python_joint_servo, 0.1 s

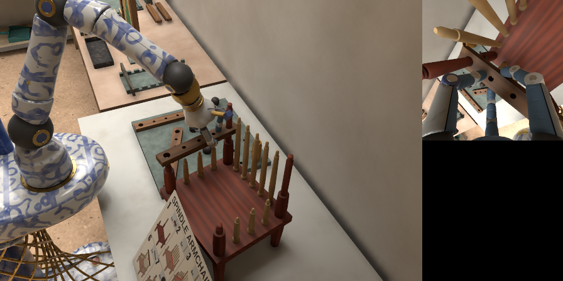R joints -27 24 -60 110 50 49 108, 531 -130 303, 38 9 -92, -90 -21 -39, 34, tips 0 -21 144, 24 11 146, -25 11 146. Torso joints 589. Base. Camera 222 -918 1064, 26 68 -68, 93 -37 -1
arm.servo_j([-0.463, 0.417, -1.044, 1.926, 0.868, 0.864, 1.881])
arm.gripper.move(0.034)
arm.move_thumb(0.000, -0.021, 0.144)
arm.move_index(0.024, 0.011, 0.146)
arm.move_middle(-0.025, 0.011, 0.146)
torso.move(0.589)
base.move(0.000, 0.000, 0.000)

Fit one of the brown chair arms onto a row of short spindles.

arm.servo_j([-0.455, 0.425, -1.036, 1.930, 0.878, 0.856, 1.871])
arm.gripper.move(0.019)
arm.move_thumb(0.000, -0.020, 0.143)
arm.move_index(0.014, 0.009, 0.143)
arm.move_middle(-0.015, 0.008, 0.142)
